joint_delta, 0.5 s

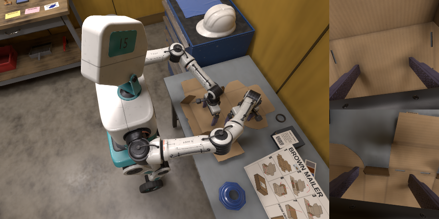R joints 93 15 -107 54 103 -79 -52, 597 -135 871, -1 0 -100, -100 1 1, 128. L joints 84 5 -104 73 88 -74 68, 487 -9 795, 1 0 -100, 0 100 0, 127. Torso joints 345. Base. Camera 107 -506 1928, 10 48 -87, 96 -29 -6

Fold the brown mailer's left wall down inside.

R487536486591473543557500 L487501494497497510490501 T499 B500500500
